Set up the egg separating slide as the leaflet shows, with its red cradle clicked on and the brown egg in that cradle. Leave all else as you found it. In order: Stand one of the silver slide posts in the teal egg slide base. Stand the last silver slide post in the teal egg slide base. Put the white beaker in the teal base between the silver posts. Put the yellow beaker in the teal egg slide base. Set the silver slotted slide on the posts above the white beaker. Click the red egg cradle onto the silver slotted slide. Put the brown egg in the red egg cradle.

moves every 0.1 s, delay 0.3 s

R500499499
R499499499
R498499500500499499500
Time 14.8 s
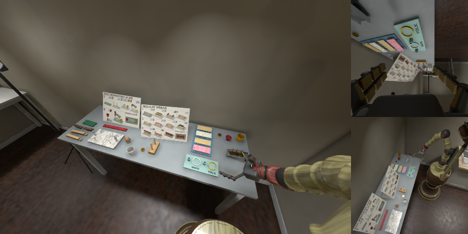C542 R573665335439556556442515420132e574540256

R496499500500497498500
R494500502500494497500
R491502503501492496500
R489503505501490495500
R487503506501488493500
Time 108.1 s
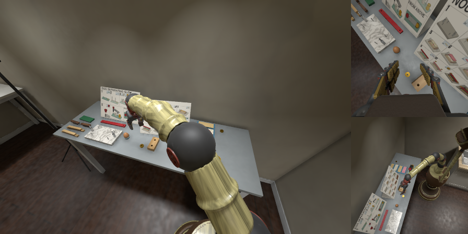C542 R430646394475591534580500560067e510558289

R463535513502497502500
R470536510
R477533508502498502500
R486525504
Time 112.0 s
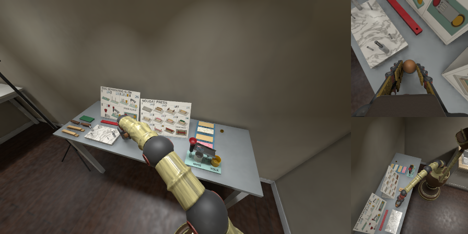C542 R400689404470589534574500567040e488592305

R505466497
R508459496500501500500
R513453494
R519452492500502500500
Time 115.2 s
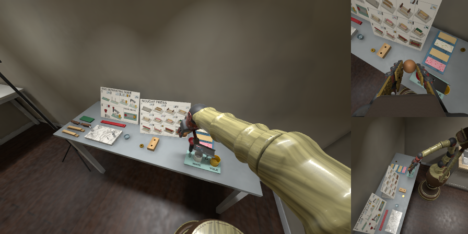C542 R515632363488589544596500527040e550535237

R509501496500502499500
R504499498
hold
hold
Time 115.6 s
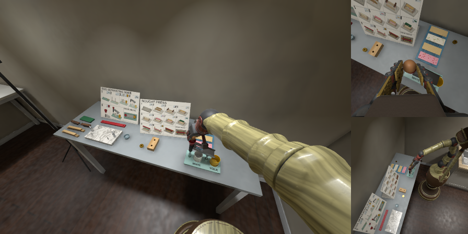C542 R527635359491589545598501518040e551535232

hold
R501499499
R500500500
R500502500
R500503499
R501504499
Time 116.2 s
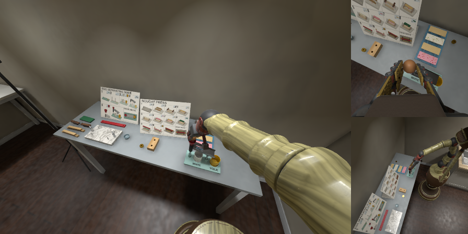C542 R528635359492589545598500518040e551535232

R501504499
R501505498
R501505498
R501504498
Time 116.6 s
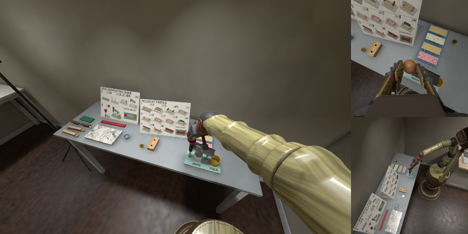C542 R527637359492589545598500518040e551535233

R501504499
R501504499
R501504499
R501503498
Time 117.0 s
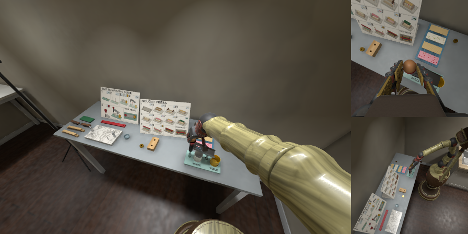C542 R527639359492589545598500518040e551535234

R501503498
hold
R501498499
hold
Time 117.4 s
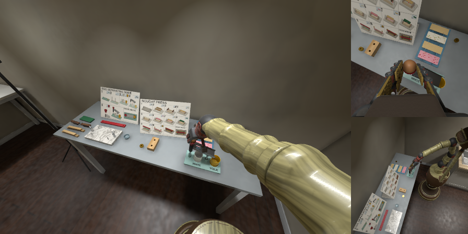C542 R527642359492589545598500518040e551536235

R501498499
hold
hold
hold
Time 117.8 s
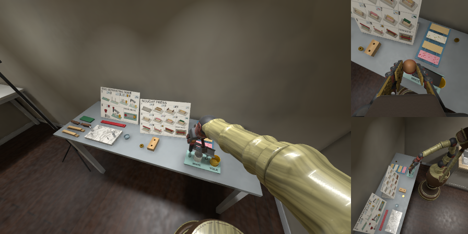C542 R527642359492589545598500518040e551536235

R501498499500500500518
hold
hold
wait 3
R501499498
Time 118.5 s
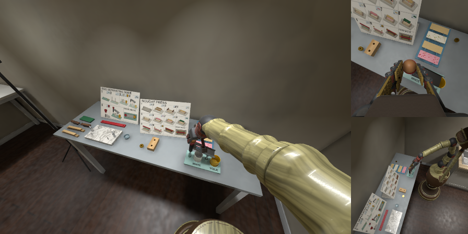C542 R527642359492589545598500518042e551536235

hold
hold
hold
R501495499
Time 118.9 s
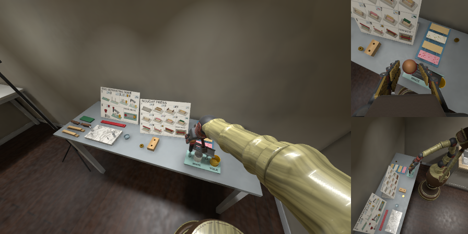C542 R527642359492589545598500518058e551536235

R501491499
R501483499
R501478498500500500505
R501472495
R502470490500500500518
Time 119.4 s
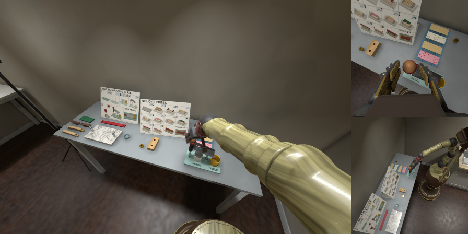C542 R528640359492589545598500518058e551536234

R504469483
R505470476500500500534
R506471469
R507472465500500500534
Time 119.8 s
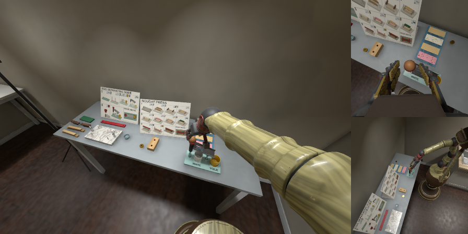C542 R528629357492589545598500518063e552535229

R507475466
R506479471500500500521
R505485480499500500500
R504490487
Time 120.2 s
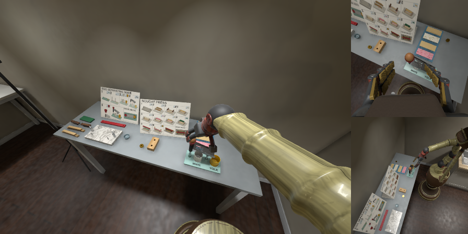C542 R530619345492589546598500518096e554535215

R502495494
hold
R501499498
hold
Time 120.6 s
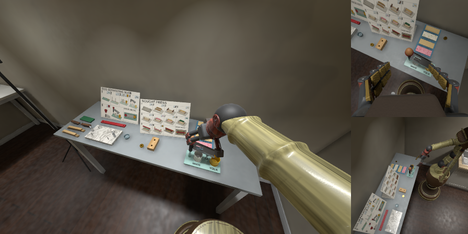C542 R531613338492589545598500518112e556537206

hold
hold
hold
hold
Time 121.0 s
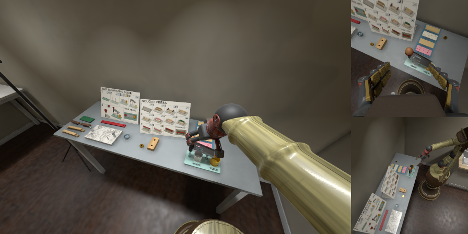C542 R532613337492589545598500518113e556537205

hold
hold
hold
hold
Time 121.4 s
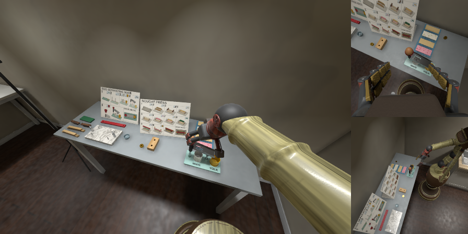C542 R532613337492589545598500518112e556537205

hold
hold
hold
hold
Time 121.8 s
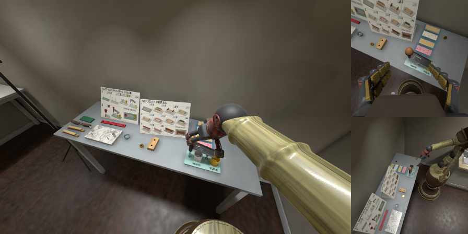C542 R532613337492589545598500518112e556537205

done
